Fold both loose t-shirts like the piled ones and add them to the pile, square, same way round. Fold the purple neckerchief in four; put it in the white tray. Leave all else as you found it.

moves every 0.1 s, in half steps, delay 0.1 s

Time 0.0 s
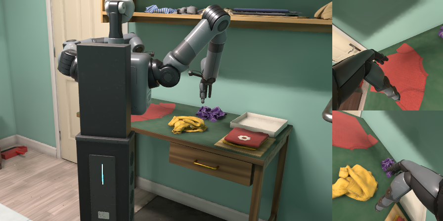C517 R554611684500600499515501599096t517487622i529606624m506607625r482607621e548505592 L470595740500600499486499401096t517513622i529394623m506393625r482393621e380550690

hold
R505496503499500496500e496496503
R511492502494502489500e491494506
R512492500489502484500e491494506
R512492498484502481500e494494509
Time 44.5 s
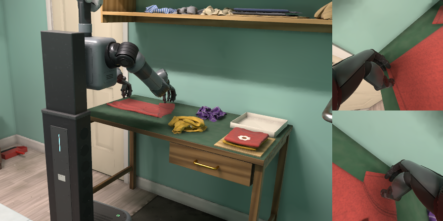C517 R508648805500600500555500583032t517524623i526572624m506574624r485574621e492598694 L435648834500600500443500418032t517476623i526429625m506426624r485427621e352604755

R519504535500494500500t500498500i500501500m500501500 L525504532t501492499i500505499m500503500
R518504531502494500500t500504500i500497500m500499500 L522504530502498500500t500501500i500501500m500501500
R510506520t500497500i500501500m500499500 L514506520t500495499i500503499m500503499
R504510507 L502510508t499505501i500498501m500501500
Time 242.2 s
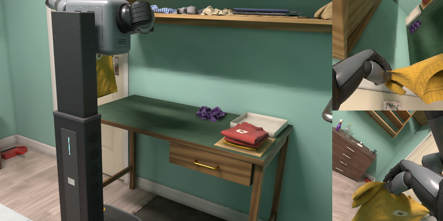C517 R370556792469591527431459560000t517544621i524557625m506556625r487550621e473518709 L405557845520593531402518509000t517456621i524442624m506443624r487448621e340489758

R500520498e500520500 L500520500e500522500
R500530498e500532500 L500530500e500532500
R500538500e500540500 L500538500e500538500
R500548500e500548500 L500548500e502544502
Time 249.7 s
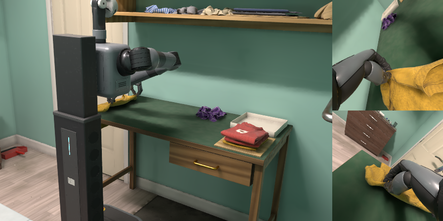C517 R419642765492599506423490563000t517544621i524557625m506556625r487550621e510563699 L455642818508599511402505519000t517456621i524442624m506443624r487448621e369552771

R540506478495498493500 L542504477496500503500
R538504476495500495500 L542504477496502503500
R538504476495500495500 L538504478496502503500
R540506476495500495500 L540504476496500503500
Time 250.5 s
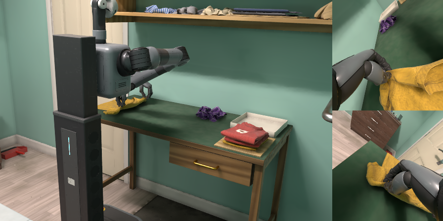C517 R436645754499600501422499563000t517544621i524557625m506556625r487550621e521556691 L472644808504600506402502520000t517456621i524442624m506443624r487448621e382552772

R542502473e525482474 L542504473e538492498
R540502474e527490470 L542502475500498500500e536496499
R540504474 L540504474498498502500e532500496
R540504474 L542502473e538498496
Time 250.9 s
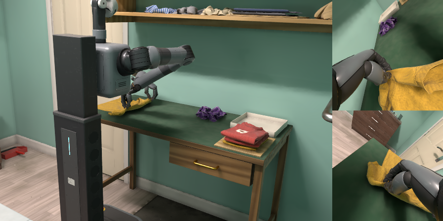C517 R445645749499600501422499563000t517544621i524557625m506556625r487550621e527553685 L481645803503600505402502519000t517456621i524442624m506443624r487448621e390552772

R539504472 L542500473498500500500
R541504471 L539502472498498500500
R541504471 L540502474498498500500
R540502474 L542502473
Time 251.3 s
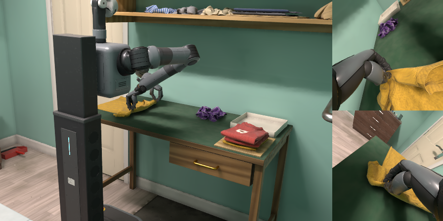C517 R454646743499600500422499563000t517544621i524557625m506556625r487550621e532552678 L490646797502600503402501519000t517456621i524442624m506443624r487448621e397551770

R540502474 L542502473498500500500
R540502474 L540502474
R542504473 L540502474498498500500e542498487
R539504472 L540502474e542496485
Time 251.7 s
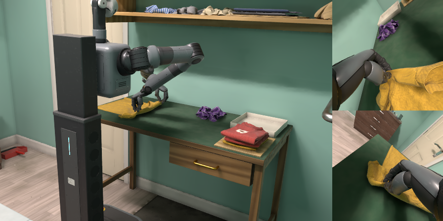C517 R463647737499600501422499563000t517544621i524557625m506556625r487550621e536549670 L499646791502600502402501518000t517456621i524442624m506443624r487448621e404553768

R540502474 L542502473498500502500
R540502474 L542502473
R538504474 L538504474498498500500
R524502485 L524502485
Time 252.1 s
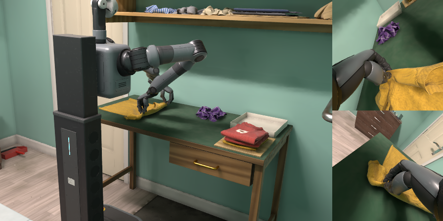C517 R472647731499600501422499563000t517544621i524557625m506556625r487550621e539545664 L508647785500600500402500518000t517456621i524442624m506443624r487448621e413553765

R507500495498500498500
hold
hold
hold
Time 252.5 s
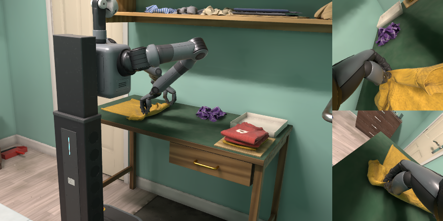C517 R475647729500600500422500563000t517544621i524557625m506556625r487550621e539542662 L511647783500600500401500517000t517456621i524442624m506443624r487448621e415554764

hold
hold
hold
hold
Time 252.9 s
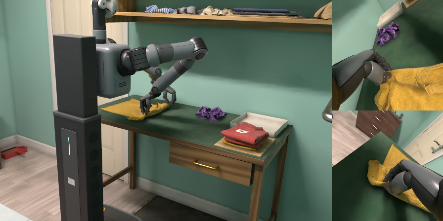C517 R475647729500600500422500563000t517544621i524557625m506556625r487550621e539542663 L511647783500600500401500517000t517456621i524442624m506443624r487448621e415554764

R504506497 L504504497
R507514495 L507512495
R511516492 L509516492
R511514494 L509514494
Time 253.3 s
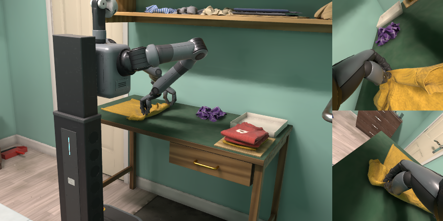C517 R476649729500600499422500563000t517544621i524557625m506556625r487550621e539543662 L512649783500600500401500517000t517456621i524442624m506443624r487448621e416555763

R505508497499498496500t503517492i499486494m500493496r500502500 L507508495499502496500t503485494i499513495m500506498r500499500
R502502498496498493500t501503499i500495498m500498498r500505500 L504502497498504492500t501499500i500504499m500501500r500495500
R500498498495498493500t500491502i500503500m500503500r499507500 L502498502498504490500t500509502i500499500m500497500r499492500
R500498498495498493500i500501500m500502500r499506500 L502498500498504490500t500511503i500498500
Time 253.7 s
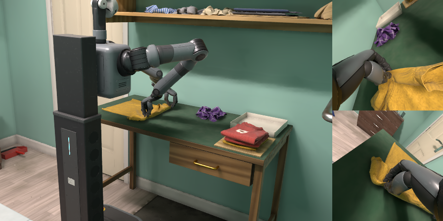C517 R477651728502600498422503562000t517544621i524557625m506557625r487552621e539543663 L513651782503600499402503518000t517456621i524442625m506443625r487446621e416558763

R502500498494498491500t500487502i501506500m500506500r499508500 L502500498498504490500t500513502i501494500m500494500r499494500
R502500500492498491500t500494501i500503500m500502500r500504500 L502500498498504490500t500506501i500496500m500497500r500497500
R502500500492498491500t500494500i501506500m500505500r499506500 L502500500498504490500t500505500i500495500m500496500r500495500
R502498498494498491500t500499500i500502500m500502500r500502500 L500500500498504490500t500502500i500498500m500498500r500497500
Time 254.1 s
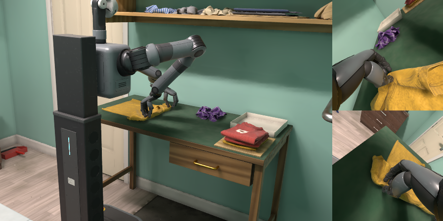C517 R478651727508599494421510561013t517532624i525561625m506561624r486561621e536539667 L514650781510599498403510521015t517469624i525438624m506438624r486438621e413562764

R502498498495498493500t500495500i500505500m500506500r499506500 L502500500498504490500t500504500i500496500m500495500r500495500
R502500498495498493500t500498500i500502500m500502500r500502500 L504498497498504490500t500502500i500498500m500498500r500498500
R502500498494498491500t500494500i501505500m500506500r499506500 L502500498498504490500t500505500i500495500m500495500r500495500
R502498498494498491500t500498500i500502500m500502500r500502500 L502500500498504490500t500503500i500497500m500498500r500498500
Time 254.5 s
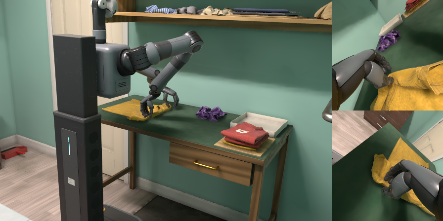C517 R479651727514599490421517559021t516528624i525566625m506566625r486566621e533535671 L515650781517598496404517523022t517472624i525434624m506434624r486433621e410566765

R502498500494498491500t500494500i501506500m500506500r499506500e487488517 L502500500496504491500t500506500i500495500m500495500r500495500
R504500497495498493500m500504500e494494509 L504500497496504491500t500504500
R511500494i500503500e503502495 L508500490499502494500
R521500492498500498500r500501500e516510478 L515500483
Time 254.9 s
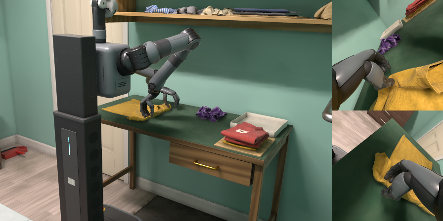C517 R480650726520597486421525557032t516523624i526571625m506571625r485571621e531532675 L516650781524597493407525526032t517477624i526429624m506429624r485429621e408571765

R527500491e519510472 L520498480
R528500488e515506474 L520500480
R527500491 L518500480
R527500491e512502477 L519500482
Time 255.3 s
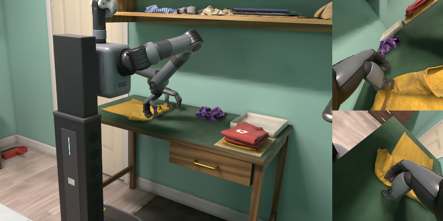C517 R485650724521597485421526556034t516521624i526572625m506572625r485572621e534534670 L520650777524597493407525526034t517478624i526429624m506428624r485428621e411571764

R527500491e515506471 L518500480
R529500490e513506473 L518500480
R529500490e508498480 L520498480
R527500491 L519500482
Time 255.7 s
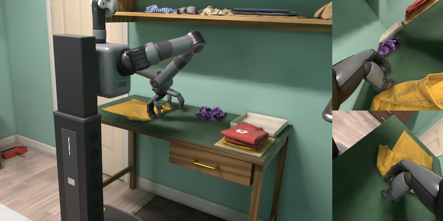C517 R491651722521597485421525556034t516521624i526572625m506572625r485572621e536535664 L524650773524597493407525526034t517478624i526429624m506428624r485428621e414570762

R525500491e509504476 L517500482
R527500491e513512471 L518500480
R528500488e512508469 L518500480
R529500490e506504480 L520500480
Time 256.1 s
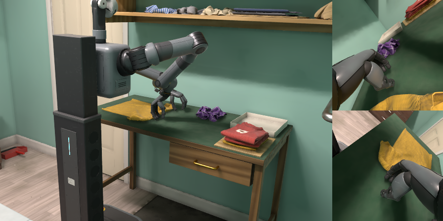C517 R496651720520597485421526556034t516521624i526572625m506572625r485572621e538535659 L528651769524597493407525526034t517478624i526429624m506428624r485428621e418570760

R526500489e504496481 L519500482
R525496491 L517496482
R516488491 L511488485
R511478492 L504476491e501474504
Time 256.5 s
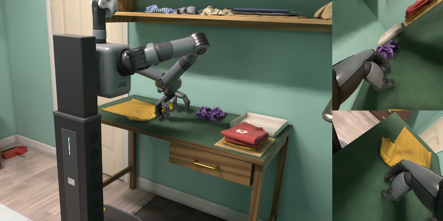C517 R503650718520597485421525556034t516521624i526572625m506572625r485572621e540535655 L532650765524597493407525526034t517478624i526429624m506428624r485428621e422570758

R506472491 L503470493e499470506
R506470491 L501470496e499472506
R506470491 L503470493e499472504
R507472493 L503470495e499474504
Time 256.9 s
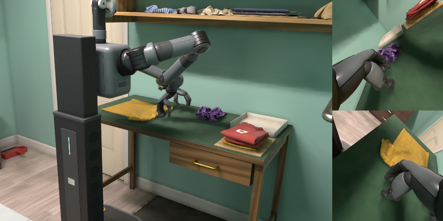C517 R505645716521597485422525557034t516521624i526572625m506572625r485572621e540532650 L533645763525597493407526526034t517478624i526429624m506428624r485428621e422565759

R507472493 L503470493e499474504
R506474491 L501472494e499476504
R505482495 L501482496e500488502
L500494498e500494500
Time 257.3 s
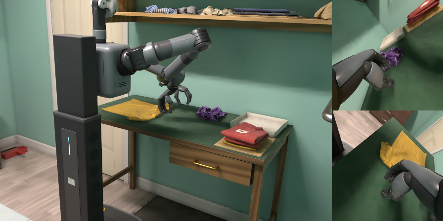C517 R506639714520597485422525557034t516521624i526572625m506572625r485572621e540530644 L534639762525597493407525526034t517478624i526429624m506428624r485428621e422559760

hold
hold
R483500516 L479500506500504498500
R465500531 L458500513500506498500
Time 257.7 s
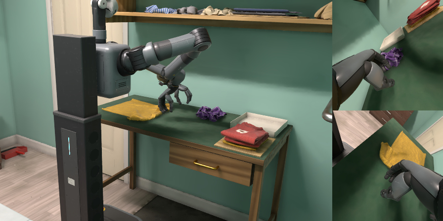C517 R507638714520597485422525556034t516521624i526572625m506572625r485572621e540530644 L534638762525597493407525526034t517478624i526429624m506428624r485428621e422558760

R457502541 L447502519500506500500
R458500545 L449502518500506500500
R462500542e486498554 L450502516500508500500
R463500540 L452500514500508500500
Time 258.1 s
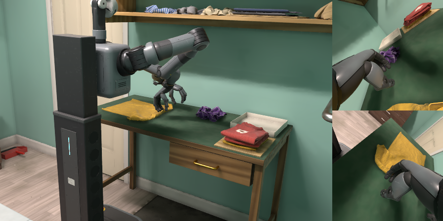C517 R499639722521597484422526556034t516521624i526572625m506572625r485572621e538530654 L524638765525597492408526530034t517478624i526428624m506428624r485428621e413559765

R461502538 L449502512498506500500e458500516
R461502538 L450502514498506500500
R461500540 L448502516500508502500
R461500540 L450502516500508502500
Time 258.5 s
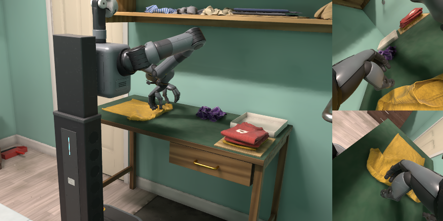C517 R491639730521597484422526556034t516521624i526572625m506572625r485572621e535530665 L514639768525596491410526534034t517478624i526428624m506428624r485428621e403559769

R461500540 L450500514500506500500
R461500540 L450502514498506500500
R461502540e474504544 L450500516500506500500
R463502538 L452504516500506500500e464502505
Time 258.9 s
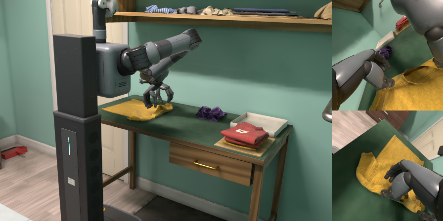C517 R482639739521597484422526556034t516521624i526572625m506572625r485572621e531533674 L503639771524597490412526539034t517478624i526428624m506428624r485428621e393560771

R473508528 L464510511
R485514515 L479516506
R492518510 L486518503
R494520509 L488520502
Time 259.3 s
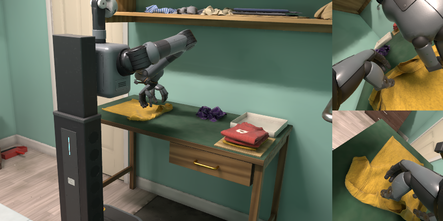C517 R476641746521597484422526556034t516521624i526572625m506572625r485572621e527534681 L495641774524596489413526541034t517478624i526428624m506428624r485428621e387562771

R489520508 L487518505
R489520508 L485520505500502500500
R493520505 L491522504
R498522502 L498524500
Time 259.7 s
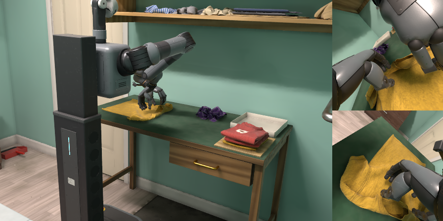C517 R475645748521597485422526556034t516521624i526572625m506572625r485572621e525537685 L492645775524597489413526542034t517478624i526428624m506428624r485428621e385565771

R502522500 L502524498
R504520497 L502522500
R509512492 L509514494
R518504486 L518504486e518496498
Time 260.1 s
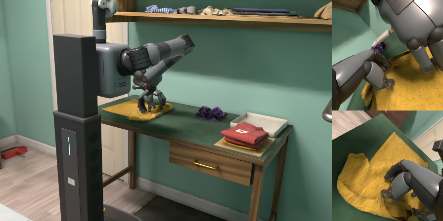C517 R475650748521597485422526556034t516521624i526572625m506572625r485572621e525541686 L492650775524597489413526542034t517478624i526428624m506428624r485428621e386568771

R523500483 L525498483
R525498483 L525498483
R525500483e511490484 L525500483
R525500483 L524498485
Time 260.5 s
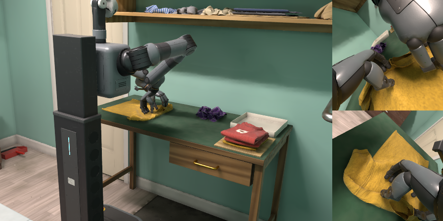C517 R479650745521597485422526557034t516521624i526572625m506572625r485572621e527540682 L497651772523597489413526542034t517478624i526428624m506428624r485428621e391568770

R524498485 L523498483
R523500483 L523500483
R525500483 L525500483
R525500483 L525500483
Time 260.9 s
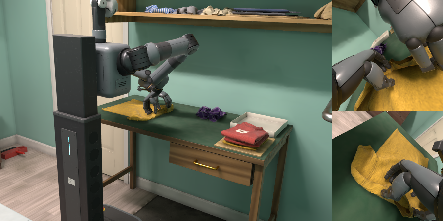C517 R484650741521597485422526556034t516521624i526572625m506572625r485572621e530539679 L502651768524597489413526542034t517478624i526428624m506428624r485428621e395568769

R525500483 L525498483
R525500483 L525498483
R525498483 L525500483e529492494
R527498482 L525500481e529492494
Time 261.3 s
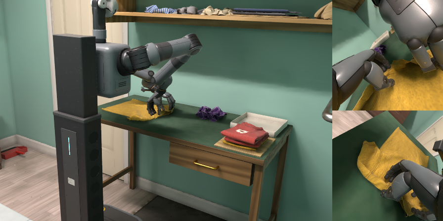C517 R490651737521597485422526557034t516521624i526572625m506572625r485572621e533538674 L508651765523597489413526542034t517478624i526428624m506428624r485428621e400569768

R527500482 L527498482e527498493
R527500482 L525500483e523502491
R527500482 L525498483
R525500481 L525498483
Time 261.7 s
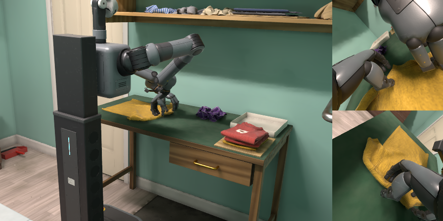C517 R496650733521597485422526556034t516521624i526572625m506572625r485572621e535538669 L513651761523597489413526542034t517478624i526428624m506428624r485428621e406568766

R525500481e506492480 L527500482
R527500482 L525500483
R527500482 L525500481
R527498482 L525500483
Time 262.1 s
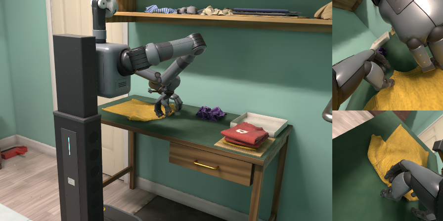C517 R502651729521597485421525556034t516521624i526572625m506572625r485572621e537537664 L519651757523597489413526542034t517478624i526428624m506428624r485428621e411568764

R525498483 L525500483
R525498483 L523498483
R516492487 L516490489
R506482491 L509480496
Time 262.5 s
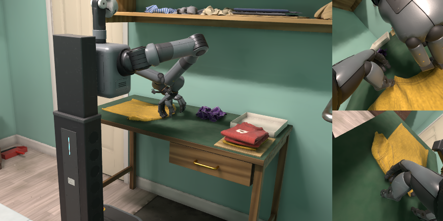C517 R507650726520597485422525557034t516521624i526572625m506572625r485572621e539537659 L524651753523597489413526542034t517478624i526428624m506428624r485428621e415569762

R501476494 L506474499
R501478494 L504476499
R503478493 L506476499e506478501
R503478493 L506476499
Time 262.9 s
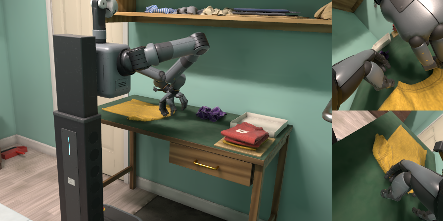C517 R508646724521597485422526557034t516521624i526572625m506572625r485572621e540535655 L526646753524597489413526542034t517478624i526428624m506428624r485428621e416566762

R503478493 L506476499
R502478491e498484488 L504478499
R499486496e498486492 L504486499
hold
